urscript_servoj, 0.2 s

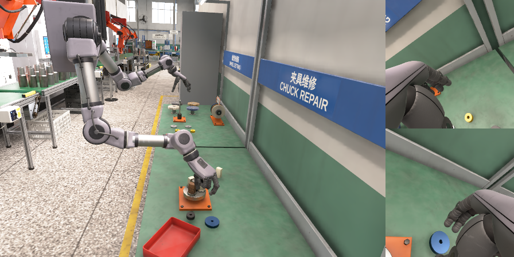R joints 0 14 84 -15 -58 53, 459 -441 126, 1 0 -100, 71 -70 1, 45, tips 15 16 124, 23 76 125, 5 76 125, -11 40 66, -27 37 60. L joints 26 26 93 25 -81 1, 592 425 351, 0 0 -100, -100 0 0, 96, tips 15 12 123, 26 -105 124, 5 -106 125, -16 -106 122, -40 -102 103. Torso joints 686. Base. Camera 124 -1228 685, 31 89 -34, 95 -31 4
servoj([-0.0068, 0.2458, 1.4592, -0.2642, -1.0086, 0.9295]) # right
rq_move(136) # right
set_thumb([0.015, 0.016, 0.124]) # right
set_index([0.023, 0.076, 0.125]) # right
set_middle([0.005, 0.076, 0.125]) # right
set_ring([-0.011, 0.040, 0.066]) # right
set_little([-0.027, 0.037, 0.060]) # right
servoj([0.4482, 0.4462, 1.6246, 0.4412, -1.4217, 0.0241]) # left
rq_move(0) # left
set_thumb([0.015, 0.012, 0.123]) # left
set_index([0.026, -0.105, 0.124]) # left
set_middle([0.005, -0.106, 0.125]) # left
set_ring([-0.016, -0.106, 0.122]) # left
set_little([-0.040, -0.102, 0.103]) # left
set_torso([0.686])
set_base([0.000, 0.000, 0.0000])

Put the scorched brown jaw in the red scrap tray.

servoj([-0.0455, 0.1754, 1.6311, -0.3063, -1.1388, 0.8863]) # right
rq_move(150) # right
set_thumb([0.015, 0.017, 0.124]) # right
set_index([0.023, 0.075, 0.125]) # right
set_middle([0.005, 0.075, 0.125]) # right
set_ring([-0.011, 0.040, 0.065]) # right
set_little([-0.027, 0.038, 0.060]) # right
servoj([0.4473, 0.4464, 1.6256, 0.4408, -1.4215, 0.0243]) # left
set_base([0.000, 0.000, -0.0002])
